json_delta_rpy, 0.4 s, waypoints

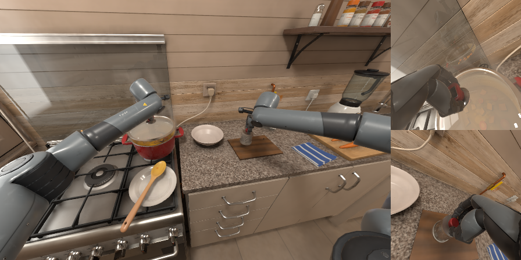R 618 -449 132, 0 0 -100, 86 -51 0, 15, tips 17 32 123, 25 66 124, 6 61 123, -14 43 56. L 777 48 189, 11 3 -99, -97 -19 -12, 28, tips 16 -22 123, 26 -70 125, 6 -64 124, -14 -62 121. Base. Head -15 34. Camera 136 -23 520, 80 -22 -56, -26 -97 0

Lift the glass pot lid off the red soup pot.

{"right": {"position": {"x": -0.7, "y": 0.2, "z": 3.3}, "grip": 0.00, "thumb": {"thumb_x": 2.6, "thumb_y": 23.0, "thumb_z": -8.9}, "index": {"index_x": -1.0, "index_y": -14.7, "index_z": -4.6}, "middle": {"middle_x": 0.0, "middle_y": -9.1, "middle_z": -4.1}, "ring": {"ring_x": 0.1, "ring_y": 0.1, "ring_z": 0.0}}, "left": {"position": {"x": -0.1, "y": 0.3, "z": 2.3}, "rotation": {"roll": 0.0, "pitch": -0.1, "yaw": 0.0}, "grip": 0.14, "thumb": {"thumb_x": 3.8, "thumb_y": -25.7, "thumb_z": -6.9}, "index": {"index_x": -2.0, "index_y": 18.5, "index_z": -4.9}, "middle": {"middle_x": 0.0, "middle_y": 8.1, "middle_z": -3.0}, "ring": {"ring_x": -0.2, "ring_y": 0.1, "ring_z": 0.0}}, "head": {"pan": 0.1, "tilt": 0.0}}
